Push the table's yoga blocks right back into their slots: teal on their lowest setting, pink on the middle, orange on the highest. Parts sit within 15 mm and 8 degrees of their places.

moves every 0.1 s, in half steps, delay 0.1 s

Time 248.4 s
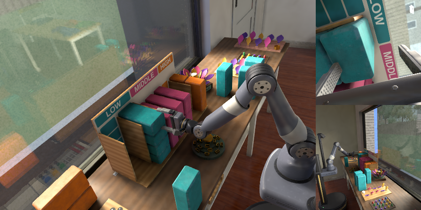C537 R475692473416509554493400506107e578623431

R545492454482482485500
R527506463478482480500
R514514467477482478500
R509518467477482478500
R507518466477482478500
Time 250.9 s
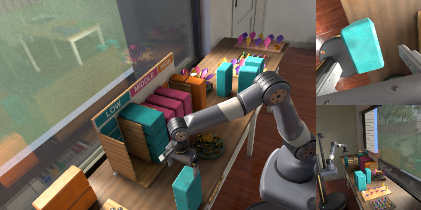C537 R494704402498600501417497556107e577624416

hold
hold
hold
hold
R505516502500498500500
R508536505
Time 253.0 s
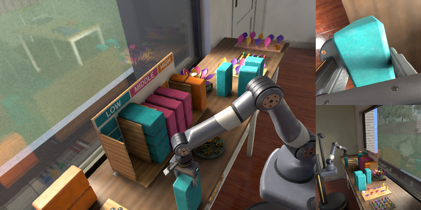C537 R496724402500600500417500556067e571628415

hold
hold
R503492501
R503478501500500500497
R499456503501498502500
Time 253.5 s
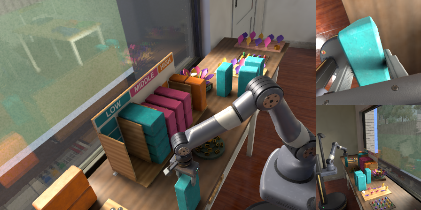C537 R496723402500600500417500556055e571627415

R498436505498498507500
R493434511497498514500
R489452517497496520500
R485472523497494527500
R482484528496494529500
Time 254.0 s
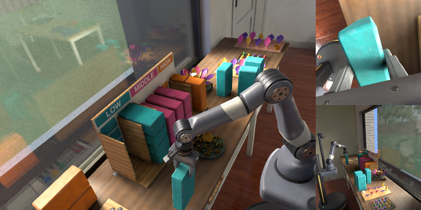C537 R493709405485599497416489553054e581622418

R484496527496494529500
R485504524498494529500
R487510524498494529500
R488514526498496529500
R487516524499496528500
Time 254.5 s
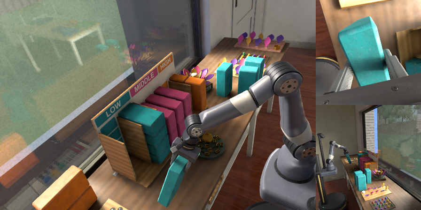C537 R489711412459591493419467549054e588619421

R489518521501496527500
R491520522502496529500
R491520522504498528500
R492522520506500528500
R493522515506500530500
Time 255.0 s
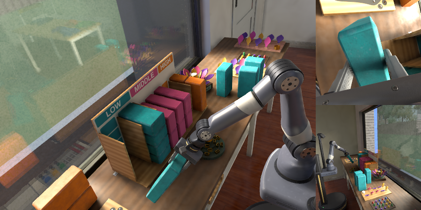C537 R485717417436577494430445546054e588619422

R495520515508502529500
R495520515511506526500
R496520512513506523500
R500518511516508522500
R502520510518512521500
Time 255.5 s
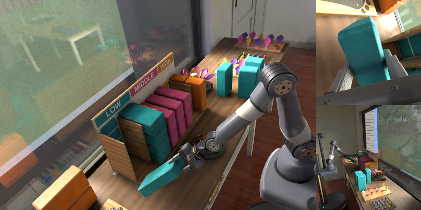C537 R483722420421561503446427542054e584620422

R503520508519514518500
R504522505519514517500
R506524504521514516500
R508526504520514514500
R510528503521516511500
